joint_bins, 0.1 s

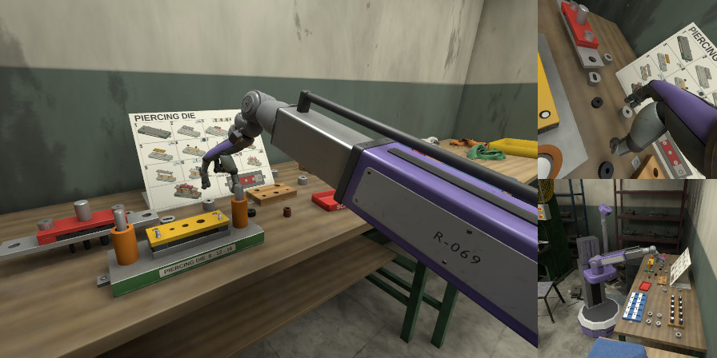R joints -46 106 158 18 -73 -30, 487 559 90, 1 1 -100, 25 97 1, 70, tips 15 5 122, 24 90 122, 7 90 123, -9 31 78, -18 32 70. Torso joints 471. Base. Camera -104 337 323, 93 14 -33, 15 -99 0

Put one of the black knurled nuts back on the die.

135 127 124 136 121 112 192 128 128 128 128 128 128 128 128 128 128 128 128 128 128 128 128 128 128 128
